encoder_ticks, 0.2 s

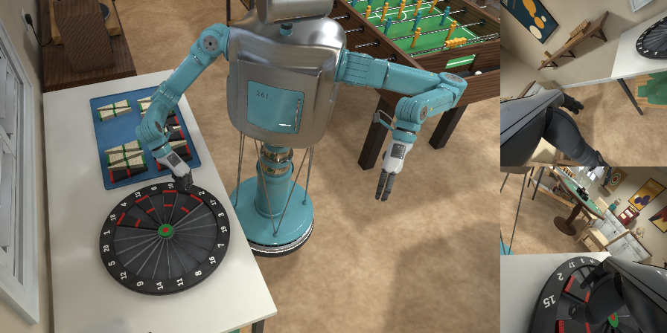R joints 22 37 -13 107 69 -83 -46, 433 -232 89, 1 0 -100, 33 94 0, 21, tips 15 22 124, 15 72 125, 7 43 71. L joints -52 70 72 140 72 -73 33, 353 399 271, 0 0 -100, -100 0 0, 96, tips 15 12 123, 21 -106 124, 4 -106 125. Torso joints 303. Base. Camera 1184 244 1149, -64 -20 -74, -32 95 3
2294,2474,1898,3268,2830,1103,1526,21,15,22,124,15,72,125,7,43,71,1453,2847,2867,3641,2872,1219,2419,96,15,12,123,21,-106,124,4,-106,125,303,0,0,2048

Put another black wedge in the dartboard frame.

2103,2551,2056,3403,2879,1125,1561,21,15,22,124,15,72,125,7,43,73,1452,2848,2865,3641,2869,1220,2420,96,15,12,123,21,-106,124,4,-106,125,304,0,0,2048
